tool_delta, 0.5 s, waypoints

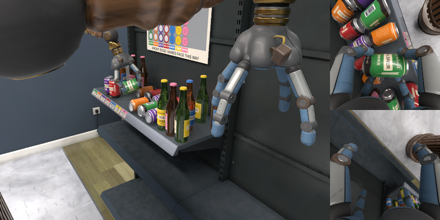R 190 203 468, 0 100 0, -57 0 82, 195, tips 0 -110 179, 109 0 179, 0 109 179, -109 0 179. L -182 390 1301, 36 92 -13, -54 9 -83, 91, tips 0 59 179, 58 2 178, -2 -52 178, -53 -1 178. Base. Camera 502, 0 38 92, 100 -1 0

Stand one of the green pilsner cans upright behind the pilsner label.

R501500500500500500500 L488502493537495591485t500491498i490494497m507509498r513509496 B500500500
